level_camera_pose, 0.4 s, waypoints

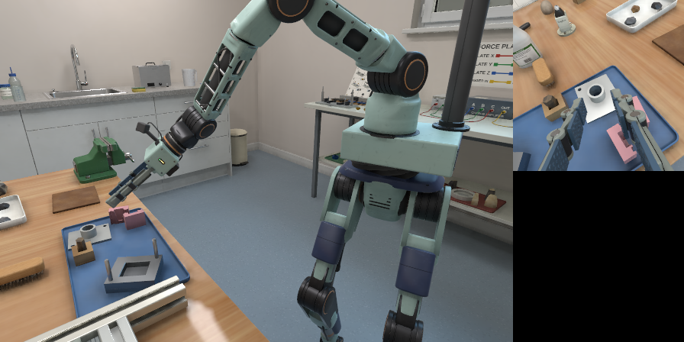R -359 338 724, -76 61 -21, -27 -1 96, 39. Camera 447, -1 36 93, 100 2 0
R410585431424561479473499596039

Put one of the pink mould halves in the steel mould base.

R401591442426562473466500594045
